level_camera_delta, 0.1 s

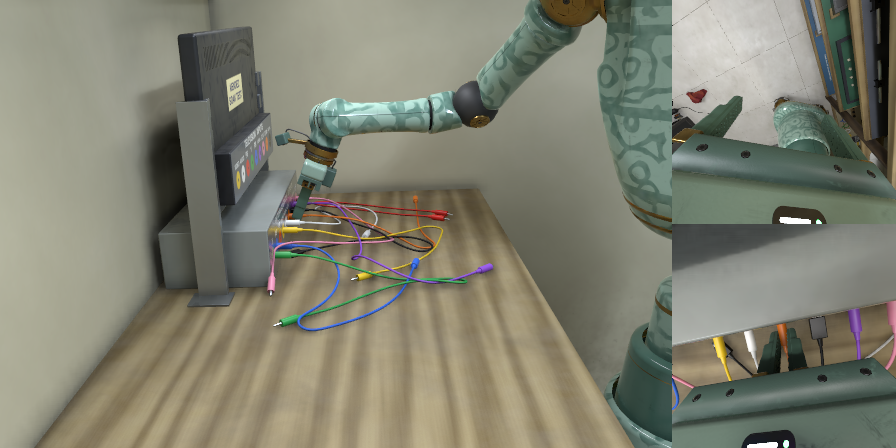R -98 396 1325, -39 92 2, 4 -1 100, 11. L 505 345 509, 0 100 0, -77 0 64, 110. Base. Camera 1230, -1 31 95, 100 5 0

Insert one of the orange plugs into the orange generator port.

R500500500500500500512 L500500500 B500500500
